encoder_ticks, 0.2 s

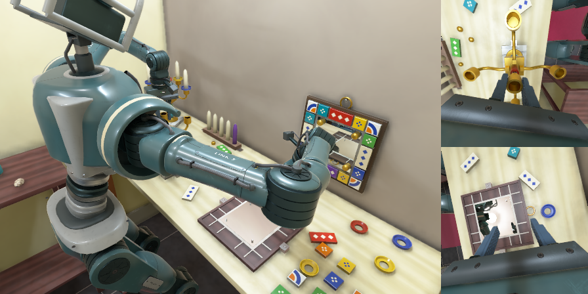R joints 89 77 -100 101 -68 71 -71, 417 -333 152, 0 42 -91, 100 0 0, 67. L joints 114 46 -104 135 104 -81 161, 303 143 237, -1 -1 -100, -97 25 0, 28. Torso joints 404. Base. Camera -180 -712 707, 57 63 -53, 75 -66 1
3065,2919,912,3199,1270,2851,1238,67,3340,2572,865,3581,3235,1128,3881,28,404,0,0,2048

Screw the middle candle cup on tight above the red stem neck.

3065,2920,912,3199,1270,2851,1237,67,3324,2571,852,3586,3208,1141,3887,17,404,0,0,2048
